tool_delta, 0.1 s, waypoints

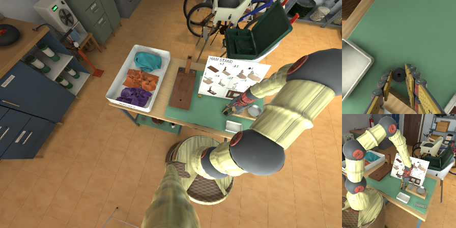R 442 842 337, -13 99 -5, -41 -1 91, 29. Base. Camera 1679, 0 93 36, 100 0 0

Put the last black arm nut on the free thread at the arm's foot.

R501501488500500500471 B500500500
